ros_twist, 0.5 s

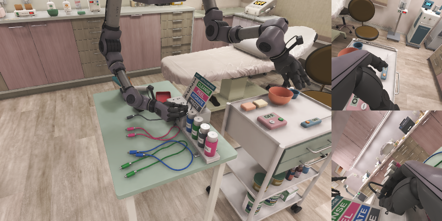R 379 -139 110, 48 88 -2, 88 -48 5, 7, tips 15 34 124, 21 56 125, 5 55 126, -12 43 55, -28 40 51. L 695 177 262, 70 -7 -71, 15 -96 25, 96, tips 15 12 123, 26 -105 124, 5 -106 125, -16 -106 122, -40 -102 103. Base. Camera 947 -662 623, -67 49 -57, 59 81 0

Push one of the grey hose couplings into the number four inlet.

right_twist: {linear: {x: 0.000, y: -0.001, z: -0.010}, angular: {x: 0.04, y: 0.03, z: 0.00}}
right_gripper: {position: 0.000}
right_thumb: {thumb_x: 0.000, thumb_y: 0.000, thumb_z: 0.000}
right_index: {index_x: 0.000, index_y: 0.000, index_z: 0.000}
right_middle: {middle_x: 0.000, middle_y: 0.000, middle_z: 0.000}
right_ring: {ring_x: 0.000, ring_y: 0.000, ring_z: 0.000}
right_little: {little_x: 0.000, little_y: 0.000, little_z: 0.000}
left_twist: {linear: {x: 0.000, y: 0.000, z: 0.000}, angular: {x: 0.00, y: 0.00, z: 0.00}}
left_gripper: {position: 0.096}
left_thumb: {thumb_x: 0.000, thumb_y: 0.000, thumb_z: 0.000}
left_index: {index_x: 0.000, index_y: 0.000, index_z: 0.000}
left_middle: {middle_x: 0.000, middle_y: 0.000, middle_z: 0.000}
left_ring: {ring_x: 0.000, ring_y: 0.000, ring_z: 0.000}
left_little: {little_x: 0.000, little_y: 0.000, little_z: 0.000}
cmd_vel: {linear: {x: 0.000, y: 0.000}, angular: {z: 0.000}}
